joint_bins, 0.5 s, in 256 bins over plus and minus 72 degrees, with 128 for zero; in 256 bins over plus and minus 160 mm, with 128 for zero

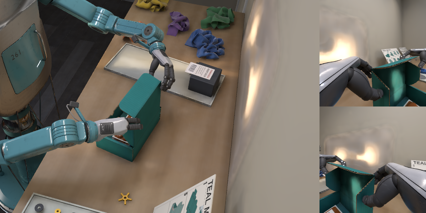R joints 33 27 -18 99 62 -48 18, 581 -130 1047, 19 72 -66, 92 10 38, 46, tips 14 17 124, 21 77 126, 4 77 125. L joints 50 25 -32 76 88 -48 -5, 610 79 1048, 0 -75 -66, -86 34 -38, 47, tips 14 -16 124, 21 -78 125, 4 -78 125. Torso joints 355. Base. Camera 838 -803 1883, -16 68 -72, 95 30 7

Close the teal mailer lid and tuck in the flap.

111 131 130 136 143 144 104 44 128 141 126 128 118 126 128 121 127 110 130 137 139 141 132 104 48 128 116 126 128 137 126 128 135 127 128 128 128 128
